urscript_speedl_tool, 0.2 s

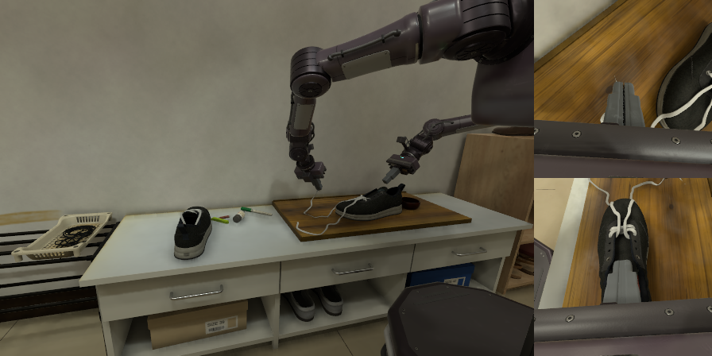R 481 253 975, -71 64 -28, -36 0 93, 0. L 219 292 1000, 49 78 40, 79 -20 -58, 0. Base. Camera 808, 1 25 97, 100 -2 0

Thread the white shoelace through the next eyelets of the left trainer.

speedl(in_tool([0.000, 0.000, 0.000, 0.00, 0.00, 0.00]), a=5) # right
rq_move(255) # right
speedl(in_tool([0.130, 0.166, 0.059, -0.02, -0.19, -0.47]), a=5) # left
rq_move(255) # left
set_base([0.000, 0.000, 0.00])
